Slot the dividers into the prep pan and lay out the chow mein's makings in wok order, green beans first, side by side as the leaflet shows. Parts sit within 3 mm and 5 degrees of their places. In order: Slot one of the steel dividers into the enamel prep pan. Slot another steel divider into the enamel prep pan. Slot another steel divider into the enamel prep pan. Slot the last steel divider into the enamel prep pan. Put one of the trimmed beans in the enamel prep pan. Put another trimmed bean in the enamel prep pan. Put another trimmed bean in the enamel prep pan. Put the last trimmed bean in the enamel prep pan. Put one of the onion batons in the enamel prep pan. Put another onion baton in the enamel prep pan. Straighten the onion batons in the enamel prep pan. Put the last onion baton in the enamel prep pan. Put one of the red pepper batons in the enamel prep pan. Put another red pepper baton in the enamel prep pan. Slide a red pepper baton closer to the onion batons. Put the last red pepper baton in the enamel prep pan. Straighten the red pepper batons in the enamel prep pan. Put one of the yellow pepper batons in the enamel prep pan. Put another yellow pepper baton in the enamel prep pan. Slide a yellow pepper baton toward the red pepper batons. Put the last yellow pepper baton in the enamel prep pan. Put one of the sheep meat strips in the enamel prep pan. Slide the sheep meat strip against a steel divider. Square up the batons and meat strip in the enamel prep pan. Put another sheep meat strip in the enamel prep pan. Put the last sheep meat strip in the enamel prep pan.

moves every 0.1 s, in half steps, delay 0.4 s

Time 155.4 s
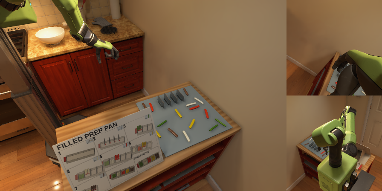C544 R451627455503600501591497541067t515505624i524585626m506589625r490541566e426521400

R491562422478488502500t500509500i500494500m500488500
R486564424475482505500t500509500i500495500m500495500
R481564421477482507500t500503500m500496500
R477564421483484508500t500503500
R472564422495490506500t500503499i500497499m500496499
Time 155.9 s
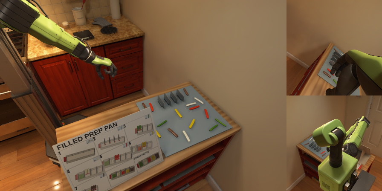C544 R450641432507599488591499541032t515522624i524568626m507570625r490541566e408540379

R468564426504500502500t500501500i500500499m500499500
R462568429508508499500t500501500
R459570437508512497500i500501500
R460568447504512496500
R460562457500510496500
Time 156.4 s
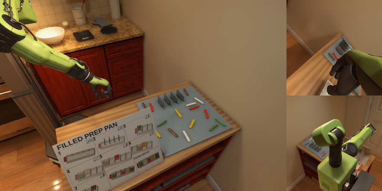C544 R444659411503598479586508551021t515528624i524564625m506565625r490541566e392553371

R465554468500508498500
R472542477498506498500
R479530486
R487520492498502500500
R494508497
